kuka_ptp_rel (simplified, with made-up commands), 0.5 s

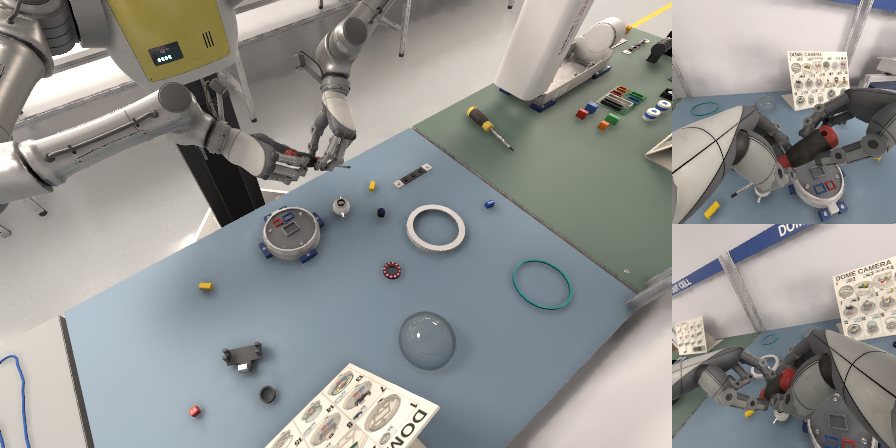R joints 68 48 -70 128 -154 53 -50, 513 69 205, 2 80 -60, 100 -2 2, 26, tips 15 28 134, 25 70 135, 6 71 135, -11 65 132. L joints 79 74 -89 130 -142 36 -64, 515 114 175, 0 -60 -80, -100 -1 0, 21, tips 15 -31 134, 26 -68 135, 7 -69 135, -11 -47 60. Torso joints 781. Base. Camera 1014 -154 705, -50 31 -81, 57 82 -4

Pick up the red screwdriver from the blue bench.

R: GRIP(11.8)
L: GRIP(23.7)
L: SET_thumb({thumb_x -0.2, thumb_y 13.0, thumb_z 2.8})
L: SET_index({index_x 1.5, index_y -7.3, index_z 2.1})
L: SET_middle({middle_x 0.9, middle_y -6.5, middle_z 2.2})
